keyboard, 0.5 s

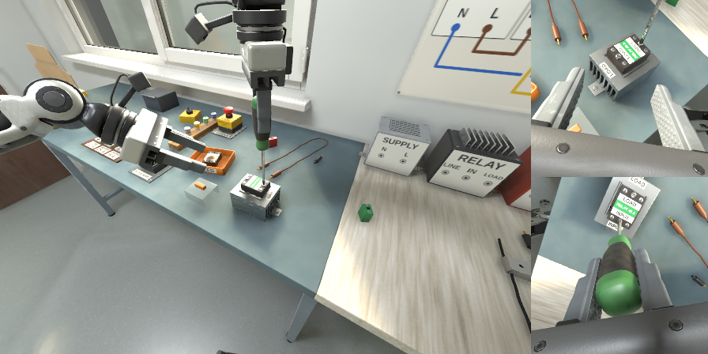R -7 156 324, 1 100 -1, -20 1 98, 29. L -138 234 324, 79 59 20, 24 0 -97, 64. Base. Head 6 42. Camera 398, 0 67 74, 100 0 0

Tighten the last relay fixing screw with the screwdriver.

R> r4 s2 q49 x10
